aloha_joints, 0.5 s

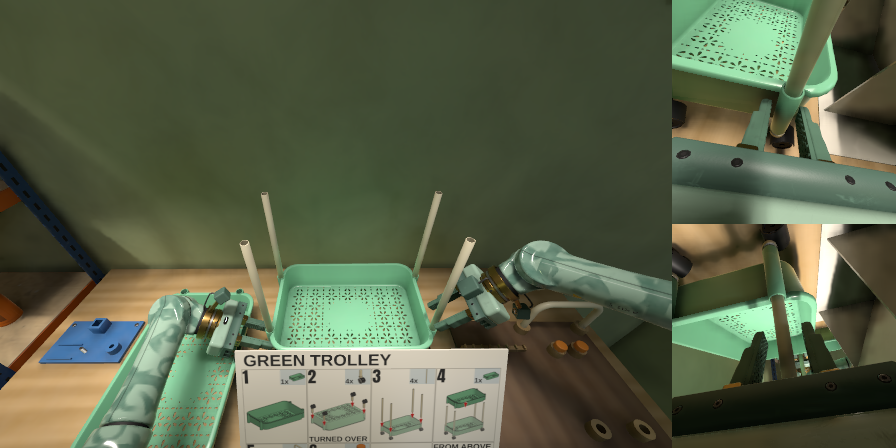R joints 70 61 -87 97 134 -61 -56, 441 -219 968, 1 67 -75, -100 0 -1, 40. L joints 18 12 3 76 114 -118 129, 437 155 883, 0 -89 -45, -100 -1 1, 29. Torso joints 407. Base. Head 0 38. Camera 130 0 1457, 79 0 -61, 0 -100 0
[0.322, 0.202, 0.060, 1.327, 1.982, -2.059, 2.246, 0.26, 1.215, 1.070, -1.527, 1.694, 2.331, -1.063, -0.981, 0.36, 0.407, 0.000, 0.000, 0.000, 0.001, 0.660]

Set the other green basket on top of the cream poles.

[0.320, 0.284, 0.060, 1.358, 2.079, -2.096, 2.290, 0.38, 1.245, 1.137, -1.539, 1.662, 2.428, -1.131, -1.054, 0.36, 0.408, 0.000, 0.000, 0.000, 0.001, 0.661]
